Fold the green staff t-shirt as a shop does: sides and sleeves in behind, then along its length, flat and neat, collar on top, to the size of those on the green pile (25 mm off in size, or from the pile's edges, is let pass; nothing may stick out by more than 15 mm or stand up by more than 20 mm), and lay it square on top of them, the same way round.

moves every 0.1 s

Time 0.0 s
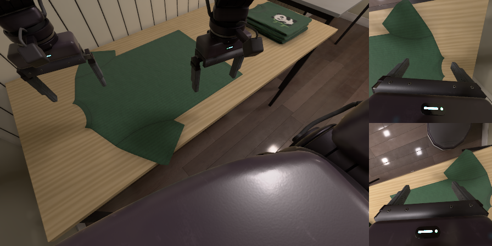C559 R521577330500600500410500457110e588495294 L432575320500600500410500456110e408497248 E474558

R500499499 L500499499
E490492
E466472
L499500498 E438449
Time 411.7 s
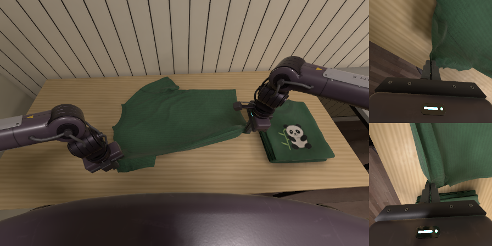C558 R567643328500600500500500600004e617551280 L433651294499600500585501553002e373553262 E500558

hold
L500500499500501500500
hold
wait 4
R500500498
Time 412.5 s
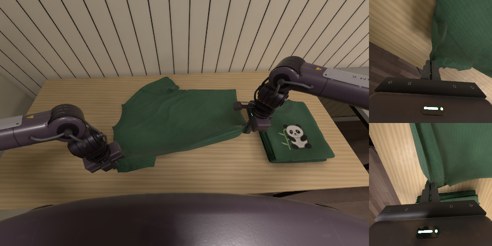C558 R567643328500600500500500600004e617551280 L433651294499600500585501552002e374553262 E500558

R500501497 L500500498
R501503496 L500502496
R501504495 L500503494
R501505493 L501503493
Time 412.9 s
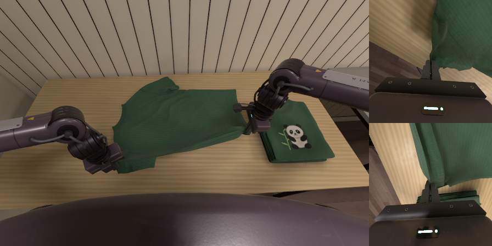C558 R567644327500600500500500600004e617551280 L433652292499600500585501552002e373553262 E500558

R501506492 L501504493
R501508492 L500505492e499500500
R501509491 L500506490e500500500
R500509490e501500499 L500506490e500501499
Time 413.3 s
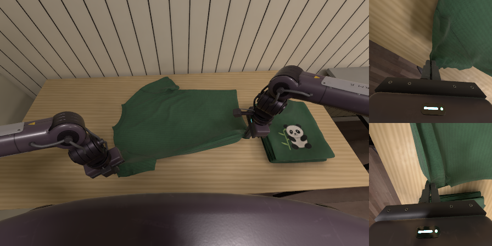C558 R567648324500600500500500600004e618552278 L433654289499600500585501552002e373554261 E500558

R500510489 L500507489e499502498
R501511489 L500508488e499502498
R501512487 L500508488
R501513487 L501508488500501499500
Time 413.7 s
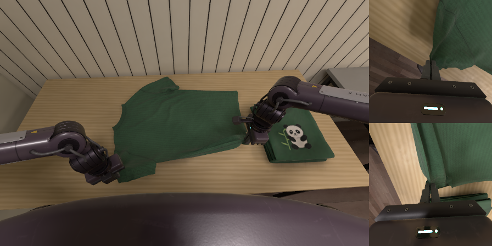C558 R567653319500600500500500600004e619554277 L433658285499600500585501552002e373555259 E500558

R502513487 L501509487
R501513487 L500509486
R501514486 L500509486
R501514486 L500509486
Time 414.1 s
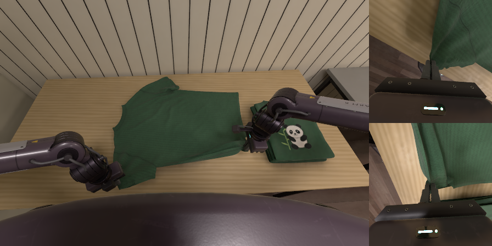C558 R567659314500600500500500600004e620556275 L433662279500600500586500552002e372556257 E500558

R501514486 L500510486
R501514487 L501510486
R501514486 L500509486
R501513486501500500500 L500509486500501500500
